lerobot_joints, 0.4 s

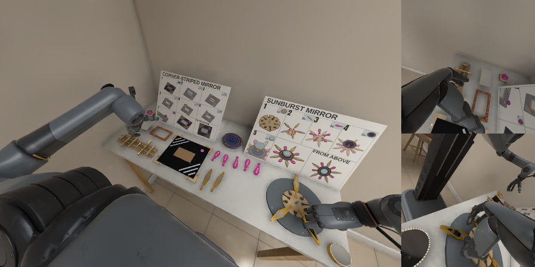R joints 9 59 -19 115 99 -87 -86, 405 -235 39, 4 9 -99, -48 87 6, 14, tips 16 24 108, 26 66 109, 6 44 65, -13 42 57. L joints -41 63 40 127 -135 88 -28, 375 509 164, 70 7 -71, 53 -72 45, 96, tips 17 13 122, 29 -106 123, 6 -107 125, -18 -107 121. Torso joints 639. Base. Camera 117 42 612, 57 36 -74, 54 -84 0
{"right_j1.pos": 8.7, "right_j2.pos": 59.5, "right_j3.pos": -18.8, "right_j4.pos": 114.7, "right_j5.pos": 99.3, "right_j6.pos": -87.0, "right_j7.pos": -86.3, "right_grip.pos": 15, "right_thumb_x.pos": 16.4, "right_thumb_y.pos": 24.4, "right_thumb_z.pos": 107.5, "right_index_x.pos": 25.7, "right_index_y.pos": 65.8, "right_index_z.pos": 109.3, "right_middle_x.pos": 5.6, "right_middle_y.pos": 44.3, "right_middle_z.pos": 64.5, "right_ring_x.pos": -13.5, "right_ring_y.pos": 42.2, "right_ring_z.pos": 57.3, "left_j1.pos": -41.3, "left_j2.pos": 63.0, "left_j3.pos": 40.3, "left_j4.pos": 127.4, "left_j5.pos": -135.1, "left_j6.pos": 87.9, "left_j7.pos": -27.6, "left_grip.pos": 100, "left_thumb_x.pos": 16.9, "left_thumb_y.pos": 12.7, "left_thumb_z.pos": 122.0, "left_index_x.pos": 29.1, "left_index_y.pos": -106.0, "left_index_z.pos": 123.5, "left_middle_x.pos": 5.6, "left_middle_y.pos": -106.9, "left_middle_z.pos": 124.6, "left_ring_x.pos": -18.0, "left_ring_y.pos": -107.0, "left_ring_z.pos": 121.0, "t1.pos": 638.9, "forward.pos": 0.0, "left.pos": 0.0, "turn_left.pos": 0.0}

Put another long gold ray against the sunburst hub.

{"right_j1.pos": 5.5, "right_j2.pos": 59.0, "right_j3.pos": -17.5, "right_j4.pos": 129.4, "right_j5.pos": 91.7, "right_j6.pos": -76.3, "right_j7.pos": -69.7, "right_grip.pos": 21, "right_thumb_x.pos": 16.9, "right_thumb_y.pos": 21.8, "right_thumb_z.pos": 107.6, "right_index_x.pos": 26.4, "right_index_y.pos": 70.5, "right_index_z.pos": 109.4, "right_middle_x.pos": 5.6, "right_middle_y.pos": 44.3, "right_middle_z.pos": 73.7, "right_ring_x.pos": -13.3, "right_ring_y.pos": 39.9, "right_ring_z.pos": 66.3, "left_j1.pos": -41.3, "left_j2.pos": 63.0, "left_j3.pos": 40.2, "left_j4.pos": 127.4, "left_j5.pos": -135.1, "left_j6.pos": 87.9, "left_j7.pos": -27.6, "left_grip.pos": 100, "left_thumb_x.pos": 16.8, "left_thumb_y.pos": 12.6, "left_thumb_z.pos": 122.0, "left_index_x.pos": 29.1, "left_index_y.pos": -105.9, "left_index_z.pos": 123.5, "left_middle_x.pos": 5.6, "left_middle_y.pos": -106.9, "left_middle_z.pos": 124.6, "left_ring_x.pos": -18.0, "left_ring_y.pos": -107.0, "left_ring_z.pos": 121.0, "t1.pos": 638.9, "forward.pos": 0.0, "left.pos": 0.0, "turn_left.pos": 0.0}
